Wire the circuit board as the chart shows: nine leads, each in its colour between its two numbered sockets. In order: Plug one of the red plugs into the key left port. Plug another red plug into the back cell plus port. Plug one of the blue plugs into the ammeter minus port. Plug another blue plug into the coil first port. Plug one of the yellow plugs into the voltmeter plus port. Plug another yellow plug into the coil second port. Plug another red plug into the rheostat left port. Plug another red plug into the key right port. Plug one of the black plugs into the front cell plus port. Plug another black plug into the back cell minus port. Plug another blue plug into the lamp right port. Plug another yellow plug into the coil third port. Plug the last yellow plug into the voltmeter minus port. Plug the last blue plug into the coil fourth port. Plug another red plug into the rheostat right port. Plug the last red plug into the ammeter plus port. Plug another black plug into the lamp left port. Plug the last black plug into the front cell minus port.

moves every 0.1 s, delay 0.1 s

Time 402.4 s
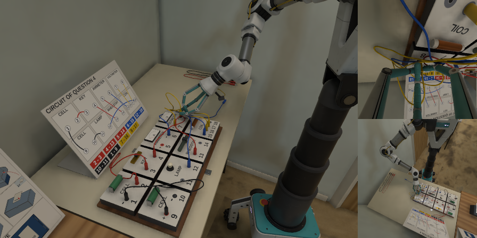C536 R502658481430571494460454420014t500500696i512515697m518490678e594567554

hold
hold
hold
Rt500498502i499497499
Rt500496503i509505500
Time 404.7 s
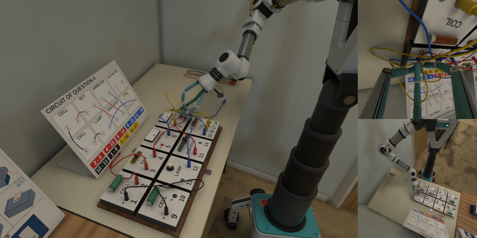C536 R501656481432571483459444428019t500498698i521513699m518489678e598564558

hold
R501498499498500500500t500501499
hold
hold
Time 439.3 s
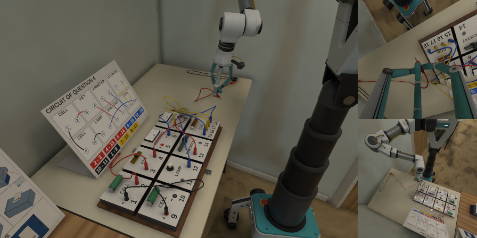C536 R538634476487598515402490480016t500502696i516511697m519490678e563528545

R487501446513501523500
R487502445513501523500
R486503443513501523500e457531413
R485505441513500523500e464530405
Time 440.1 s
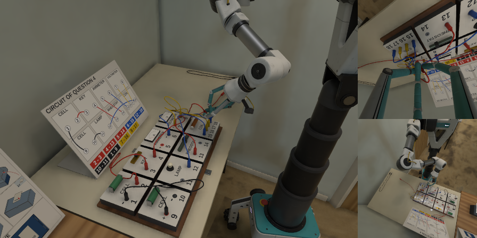C536 R525637443446573542416453472016t500503695i517510697m519490678e539548489

R496542477506500510500e508535456
R498537489e508525477
R500531496
R501519499
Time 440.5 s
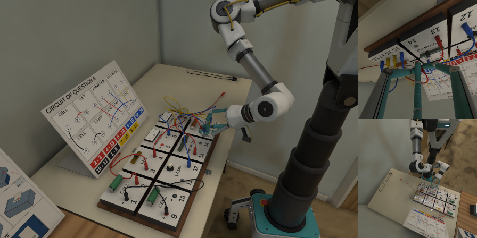C536 R522649436438563547421446469016t500503695i517510697m519490678e541558476

hold
R501503499499499500500
hold
hold
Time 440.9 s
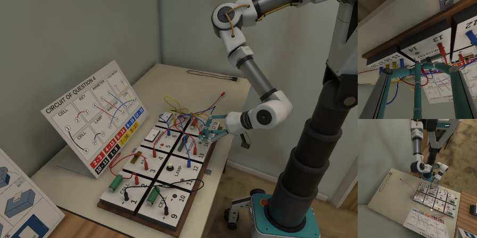C536 R522653436438563546422446469016t500503695i517510697m519490678e542560476

hold
hold
hold
R501500500495500505500
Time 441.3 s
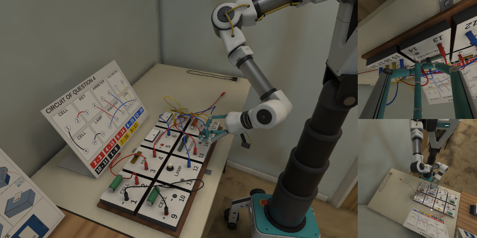C536 R522653436438564546422446469016t500503695i517510697m519490678e542560476

R502501502489500509500
R504503503485500512500
R504503504484500513500
R504504502485499512500e504507515
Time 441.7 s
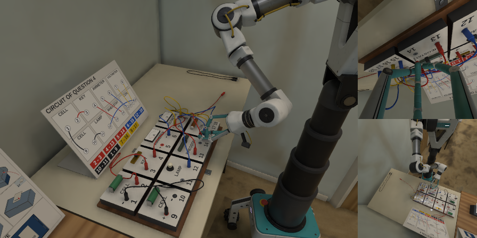C536 R522654436432562539427436475016t500503695i517510697m519490678e543562481

R503504502486499511500e504507513
R503503501488499509500e504507513
R503503501491500507500e506511514
hold
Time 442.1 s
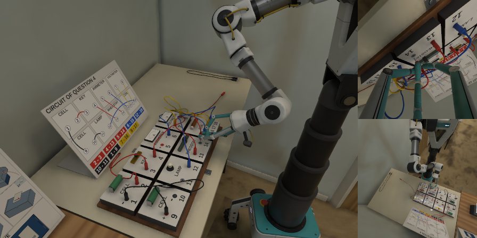C536 R523655437425559529435425486016t500503695i517510697m519490678e544564485

hold
hold
hold
R501500499501500502500e503506500
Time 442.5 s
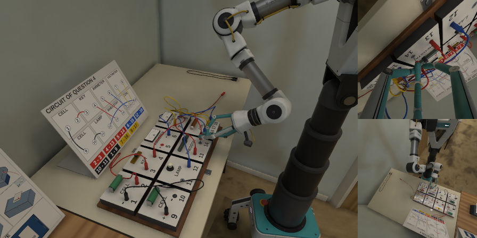C536 R523655437423558528437423488016t500503695i517510697m519490678e545566486

R502501498503500504500e506513499
R502502498e508516500
R501502498e508515503
R501503499e508513506
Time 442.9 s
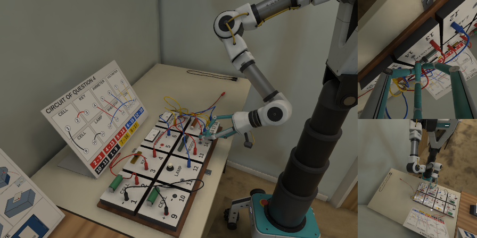C536 R523656436422555529440421486016t500503695i517510697m519490678e547570486

R500503499e508512508
R501504499e508512508
R501504499e508512507
R502506499e509513507
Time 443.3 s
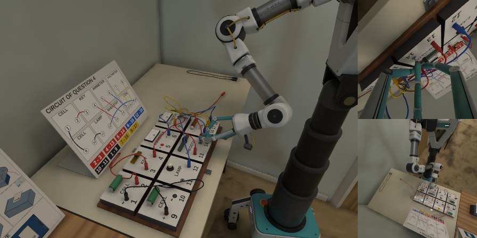C536 R523657436422555529440421486016t500503695i517510697m519490678e550574488

R502508499e510514506
R502508499e510513506
R502507499e509512506
R501505499
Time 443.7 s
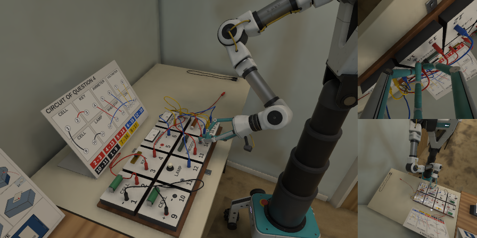C536 R523659436421554529440421486018t500505695i517513697m519491678e553578490

hold
Rt500491504
Rt500487506
Rt500484506
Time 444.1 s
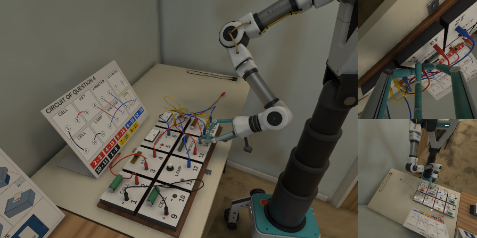C536 R523659436421554529440421486016t500502696i516512697m519490678e553579491

Rt500487504
Rt500496501
R502501502t500507498i501499499
Rt500511496i508505499
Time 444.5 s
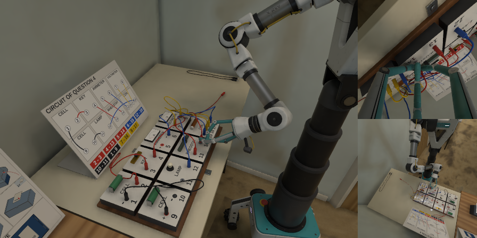C536 R523660436421554529440421486020t500487701i511511696m518490678e553579491

Rt500513495
Rt500515494i508504498
Rt500504499i505503500
Rt500498501i502499502
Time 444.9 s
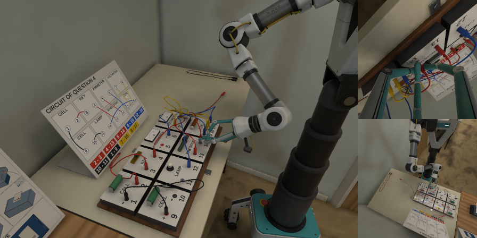C536 R523660437422555529440421486021t500503696i521517694m519491678e553579491

Rt500496502i498496503
Rt500497501i497495503
Ri499497503
hold
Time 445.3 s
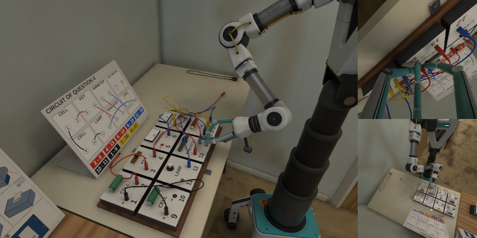C536 R523660436421555529440421486018t500499697i520513698m518490678e553579491

hold
R500495500502500496500e502500508
R499491500503499493500e503500514
R497486501505499489500e500495515
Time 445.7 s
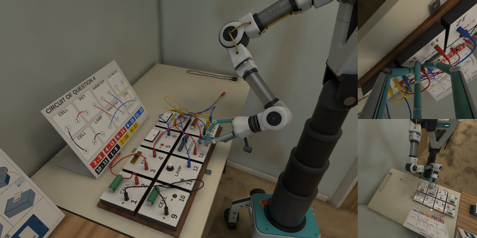C536 R523659437423557530438423485018t500499697i521513699m518490678e554579492

R496484499505499488500
R495485497506500488500
R495489495505500488500
R497493495504500491500
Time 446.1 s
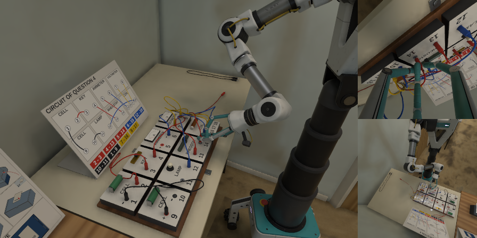C536 R522656437431564533428433481018t500498698i521512699m518490678e552576495

hold
hold
R501499499
hold
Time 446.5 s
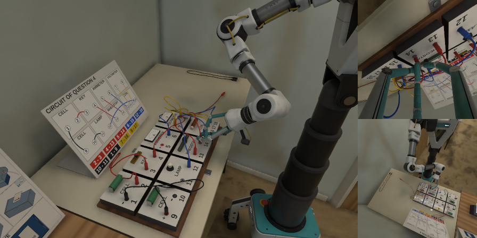C536 R522655436434567534425437479018t500498697i521512699m518490678e552575495

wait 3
R501500500
hold
hold
Ri495496500
Ri488493496
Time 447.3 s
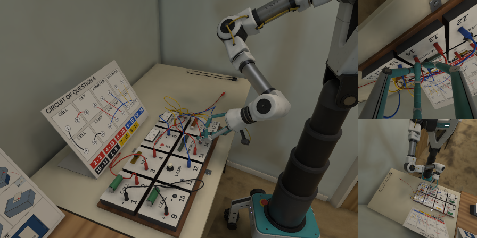C536 R522655436434567534425437479017t500499697i520512699m518490678e552575495

Ri488493496
Ri488493496
Ri489493495
hold
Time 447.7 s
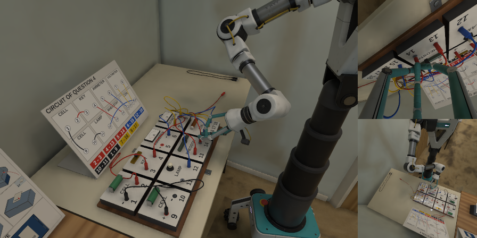C536 R522655437434567534425437479012t500499697i513507697m518490678e552575495

Rt500500501i489494496
hold
hold
hold
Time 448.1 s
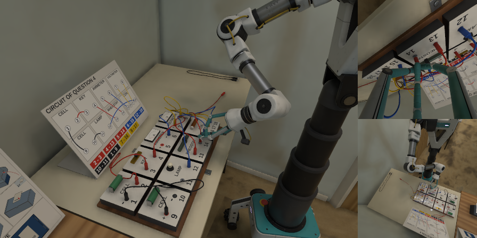C536 R522655437434567534425437479012t500499698i513507697m518490678e552575495

R501500498t500500499
R501501497
R501502497
R501504497
R501505497t500500501
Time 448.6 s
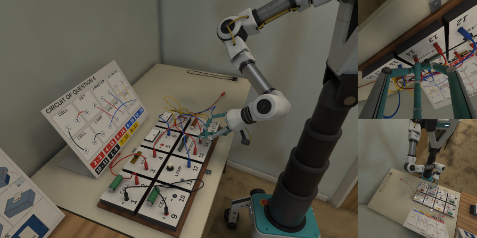C536 R522655436434567534425437479012t500499697i513507697m518490678e552575494

R501506498
R501507498
R501508498
R501508498
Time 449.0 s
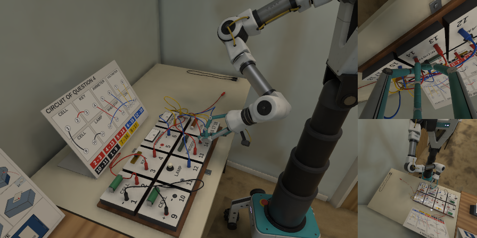C536 R522656436434567534426436479014t500502696i513510698m519490678e552576494

R501509498t500493503
R501510498t500489504
R501511498t500484506e500501498
R501513498t500480507
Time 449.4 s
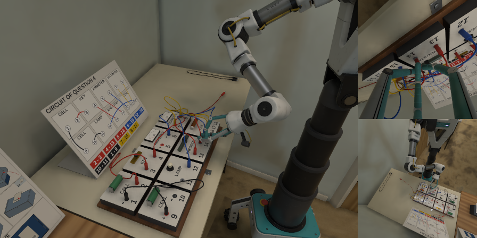C536 R522656436433566534426436480015t500504695i513511698m519491678e552577493

R501514497t500476508
Rt500474508
hold
R500510498
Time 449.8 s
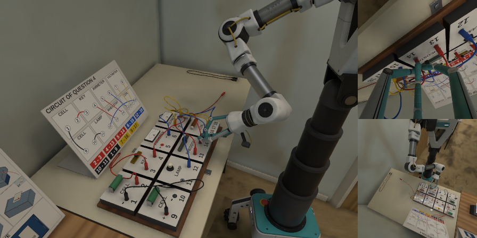C536 R522657436433565534427435480015t500503695i513511698m519491678e552576493

R500506498
R499503499
R500501499
R500502499
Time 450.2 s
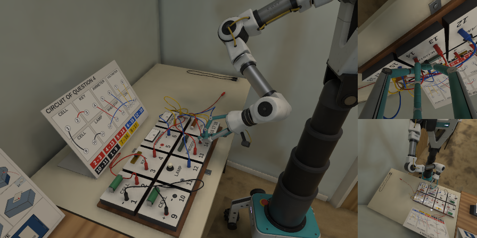C536 R522656436433566534426436480012t500499697i513507698m518490678e552576493

R501503499t500499502
Rt500502501
Rt500503502
Rt500500502
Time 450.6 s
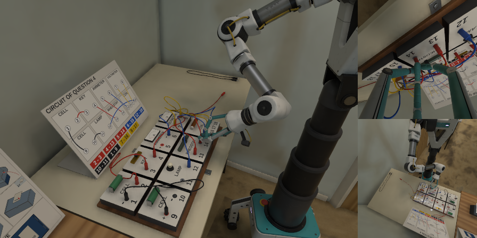C536 R522656436434567534425437479012t500501697i513509698m518490678e552576494

Rt500497502
Rt500494501
R500503499
R501503500
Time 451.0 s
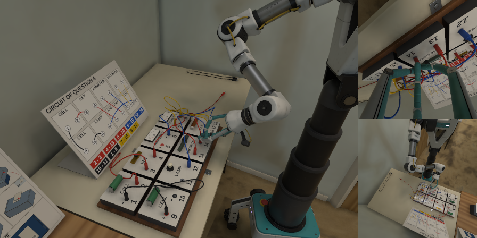C536 R522656436434567534425437479012t500501697i513508698m518490678e552576494

R501504500
R501506501
R501507500
R502508500
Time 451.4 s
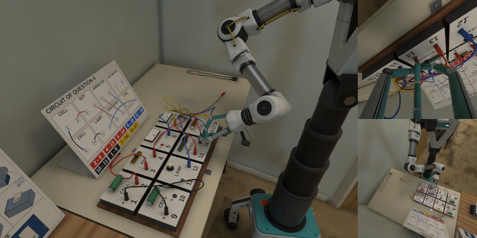C536 R522656436434567534426436479013t500501697i513509698m519490678e552576494

R502509499
R501510499
R501509499
R502510499
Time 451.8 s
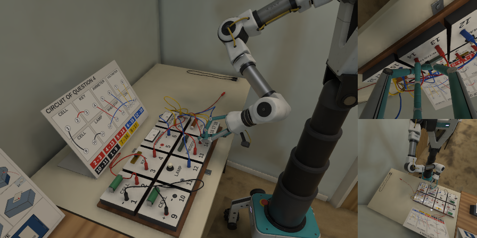C536 R522657436433566534426436479013t500502696i513510698m519490678e552577494

R502511498
R501512498t500494503
Rt500488504
Rt500482506
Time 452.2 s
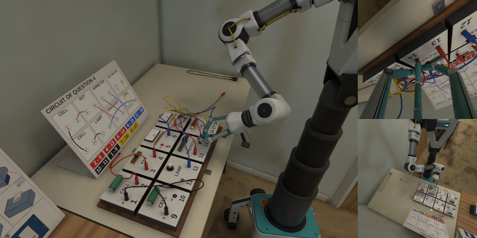C536 R522658436433566534426436480016t500505695i513512698m519491678e553577494

R500507498t500476508
R501503498t500473509e498497501
R501499498
R501497499
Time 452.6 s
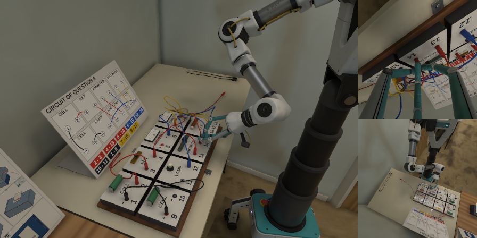C536 R522657436433566534426436480012t500500697i513508698m519490678e552576493

R501498500
R502500500
Rt500510496
Rt500520494
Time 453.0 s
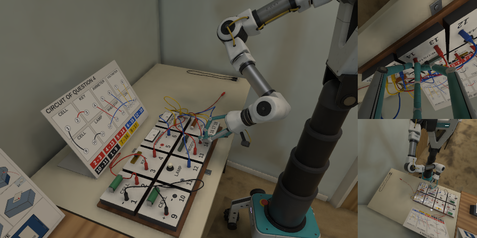C536 R522657436434567534425437479019t500484702i509506696m518489678e552576494

hold
R501498501t500515495
Rt500520492
Rt500524490
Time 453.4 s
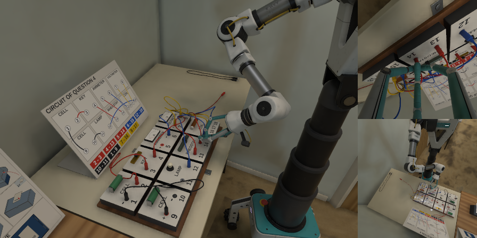C536 R522657436434567534425437479011t500499697i512508697m518489678e552576494

Rt500520491
Rt500514493
Rt500509496i513507500
Rt500504498i513507499
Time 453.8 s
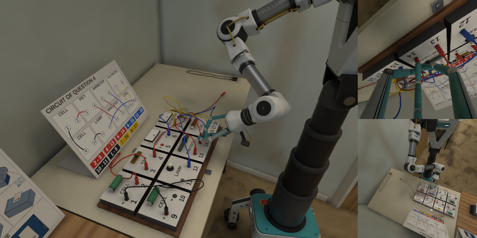C536 R522657436434567534425437479017t500506695i515510698m519492678e552576494

Rt500497501i512506498
Rt500494502i506503500
Rt500494502i500499502
Ri497497503
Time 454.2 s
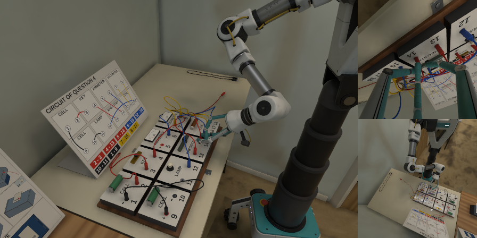C536 R522657436434567534425437479022t500500697i527517697m519490678e552576494

Rt500498501
hold
hold
hold
R507492497
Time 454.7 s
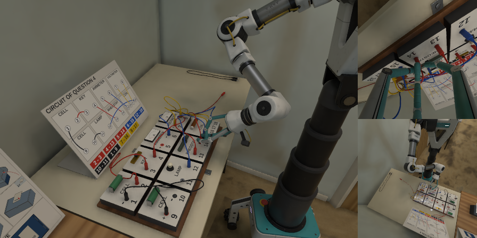C536 R522657436434567534425437479020t500498698i523514699m518489678e552576494

R513484494
R516467495501498497500
R516454500501496494500e491480513
R512448514502492489500e488466531
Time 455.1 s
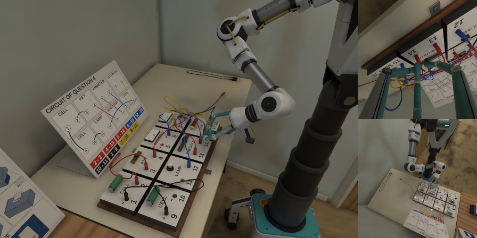C536 R526649435435569533424439478020t500498698i523514699m518489678e551574495

R509451528503489484500e490456547
R507462540504487481500e497453560
R507473546505486479500e504452565
R507482547505486479500e511455566
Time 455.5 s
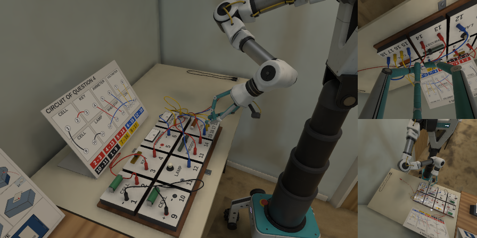C536 R529637446445579527418455466020t500498698i523514699m518489678e549560512

R507488547505486479500e516456563
R507491545504486479500e520457559
R506493543504486479500
R506495542504485479500
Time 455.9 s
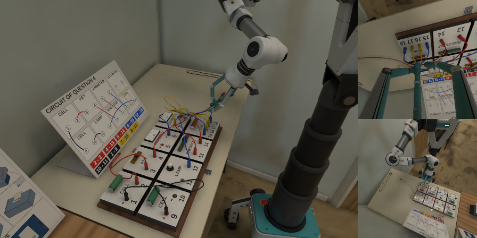C536 R532634461460589524416476451020t500498698i523514699m518489678e555547531

R505496540504485478500
R505498540504486478500
R504499539504486478500
R505501539504486479500
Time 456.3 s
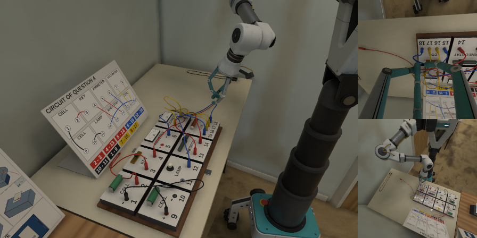C536 R535634474478595522423497437020t500498698i523514699m518489678e562536543

R505502538504485479500e517476520
R505503538504485479500
R504505538504485479500
R504507537505486479500
